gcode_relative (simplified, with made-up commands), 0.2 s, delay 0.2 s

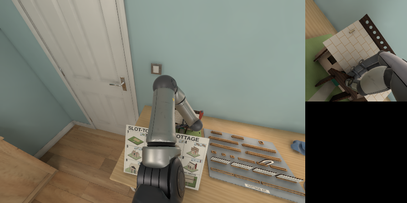R -26 -583 111, 4 -14 -99, 12 -98 14, 0, tips 12 32 104, 19 44 105, 7 43 105, -8 36 47. Base. Head -75 40. Camera 72 -84 712, 20 -74 -64, -96 -27 0

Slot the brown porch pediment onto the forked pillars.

G91 G1 X-0.1 Y1.0 Z-2.6 A0.0 B0.0 C0.0 S0.2
